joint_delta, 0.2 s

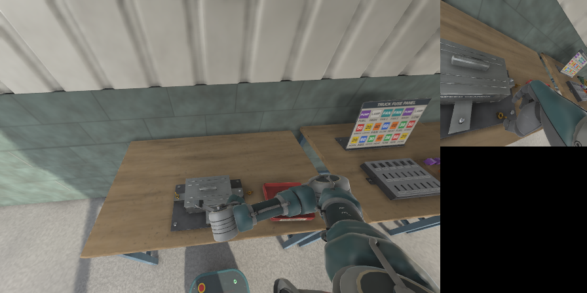R joints 50 37 -100 129 15 -111 129, 344 -93 931, 0 -1 -100, 80 -59 0, 24, tips 15 20 125, 15 74 126, 7 43 74, -10 40 66, -21 39 59. Torso joints 847. Base. Head -8 47. Camera 131 -16 1569, 68 -9 -73, -14 -99 0

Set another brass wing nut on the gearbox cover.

R470515469456455553520499t500500500i500500500m500500500r500500500l500500500 B500500500
